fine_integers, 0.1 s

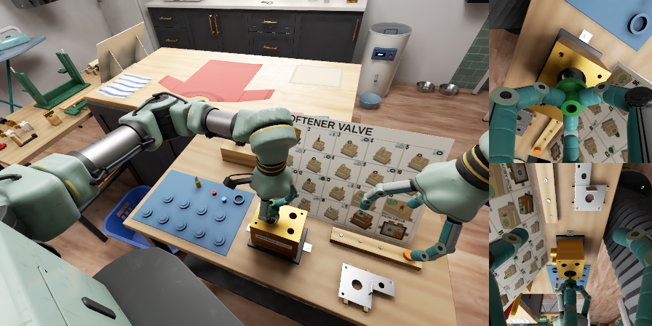R 515 -177 243, -8 26 -96, -97 20 14, 110, tips 0 -63 147, 55 31 147, -55 31 147. L 441 62 153, 0 0 -100, 22 98 0, 16, tips 0 17 132, 13 -7 132, -13 -7 132. Base. Camera 178 -125 651, 49 49 -72, 64 -76 -8
51548,-17671,24264,-18838,23534,3985,10978,0,-6266,14673,5465,3137,14657,-5463,3136,14658,44084,6248,15282,3453,31216,-19,1599,0,1747,13168,1339,-727,13181,-1345,-726,13152,0,0,0

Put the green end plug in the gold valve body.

51536,-17689,24269,-18842,23538,3975,10968,0,-6265,14671,5477,3134,14649,-5476,3133,14649,43999,6254,14648,3455,31206,-19,156,0,1084,12781,426,-148,12489,-453,-314,12562,-10,0,0
